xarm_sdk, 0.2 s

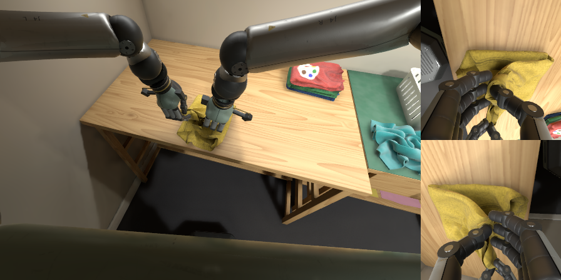R 531 18 107, 28 14 -95, -94 24 -24, 0, tips 0 -7 143, 23 6 145, 0 10 147, -23 5 145. L 561 133 107, 18 -26 -95, 94 -24 24, 1, tips 0 7 143, 23 -7 145, 0 -11 147, -23 -6 145. Base. Head 4 56. Camera 126 6 595, 55 4 -83, 7 -100 0
right.set_servo_cartesian([531.3, 18.0, 106.9, -165.5, 11.6, -101.2])
right.set_gripper_position(0)
right.move_thumb(0.0, -7.3, 143.0)
right.move_index(23.0, 6.0, 145.3)
right.move_middle(0.0, 10.2, 147.1)
right.move_ring(-23.0, 4.9, 145.4)
left.set_servo_cartesian([560.7, 133.3, 106.9, 165.7, 11.3, 72.8])
left.set_gripper_position(5)
left.move_thumb(0.0, 7.3, 143.4)
left.move_index(23.0, -7.3, 145.3)
left.move_middle(0.0, -11.1, 147.3)
left.move_ring(-23.0, -6.2, 145.4)
base.move(0.0, 0.0, 0.0)
head.move(3.9, 56.0)

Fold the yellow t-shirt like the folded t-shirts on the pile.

right.set_servo_cartesian([522.6, 20.1, 93.4, -165.6, 11.6, -101.2])
right.move_thumb(0.0, -5.5, 142.2)
right.move_index(23.0, 6.3, 145.4)
right.move_middle(0.0, 7.0, 145.6)
right.move_ring(-23.0, 5.7, 145.0)
left.set_servo_cartesian([552.5, 134.4, 93.7, 165.9, 11.1, 72.8])
left.set_gripper_position(4)
left.move_thumb(0.0, 5.1, 142.5)
left.move_index(23.0, -7.6, 145.4)
left.move_middle(0.0, -5.2, 144.7)
left.move_ring(-23.0, -5.9, 145.6)
base.move(0.2, -0.1, 0.0)
